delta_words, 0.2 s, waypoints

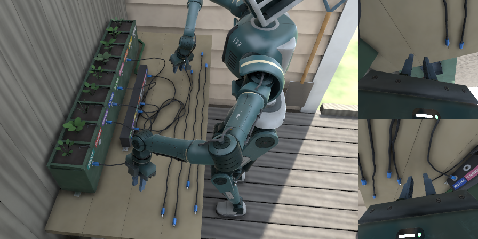R -20 1066 1243, -21 95 22, -85 -7 -52, 26. L -163 1035 561, -15 95 -28, 76 -7 -65, 26. Base. Camera 1961, -1 76 65, 100 1 0

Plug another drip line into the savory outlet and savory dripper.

R right 23 down 8 away 43 tipaway 1 cw 9 tipright 2 L right 26 down 16 near 16 tipaway 1 ccw 11 tipleft 1 B500500500
